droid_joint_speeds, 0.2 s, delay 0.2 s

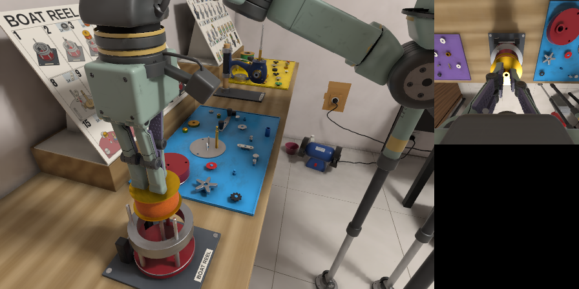R joints 19 111 -83 91 -69 96 -91, 682 262 175, 0 0 -100, -25 -97 0, 12. Torso joints 618. Camera 586 512 387, 5 -84 -55, -100 -6 1

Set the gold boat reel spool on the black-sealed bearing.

[0.02, -0.14, -0.12, 0.14, -0.13, -0.15, 0.06, 1.00, 0.000]
